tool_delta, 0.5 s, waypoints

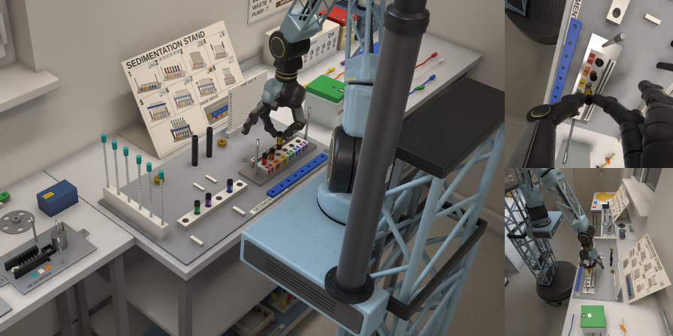R 141 1049 1555, 0 100 -1, -92 0 39, 9, tips 0 -18 175, 30 95 177, 0 15 177, -30 95 177. Camera 1952, 4 60 80, 100 -6 0

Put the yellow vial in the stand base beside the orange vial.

R500500510500499500491t500509497i500500500m500485494r500500500
